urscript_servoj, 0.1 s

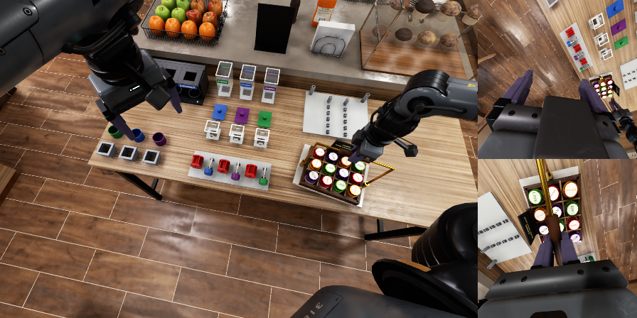R joints 68 109 -92 127 -66 -8 75, 218 -510 966, 0 0 -100, -52 85 -1, 19. L joints 127 -6 -114 70 -78 44 163, 508 -49 1244, 0 0 -100, 0 -100 0, 94. Torso joints 736. Base. Camera 207 -36 1606, 32 -24 -91, -60 -80 0
servoj([1.1816, 1.8995, -1.6131, 2.2127, -1.1606, -0.1462, 1.3015]) # right
rq_move(203) # right
servoj([2.2186, -0.1110, -1.9858, 1.2165, -1.3593, 0.7692, 2.8423]) # left
rq_move(0) # left
set_torso([0.736])
set_base([0.000, 0.000, 0.0000])

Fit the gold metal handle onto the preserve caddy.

servoj([1.1773, 1.8928, -1.6195, 2.2068, -1.1509, -0.1511, 1.3001]) # right
rq_move(255) # right
